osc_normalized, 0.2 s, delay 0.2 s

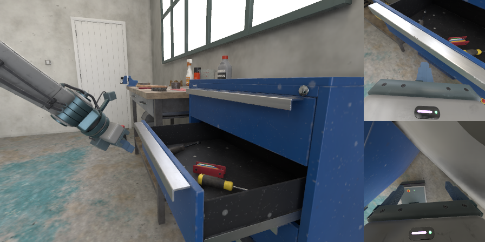R 600 -239 289, 0 0 -100, 0 -100 0, 110. L 429 614 112, 72 -14 -68, -19 -98 0, 0. Camera -9 234 312, 89 41 -20, 42 -91 0

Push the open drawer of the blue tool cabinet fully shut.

[0.000, 0.000, 0.000, 0.000, 0.000, 0.000, -1.00, 0.050, -0.047, 0.006, 0.000, 0.000, 0.000, 0.99]
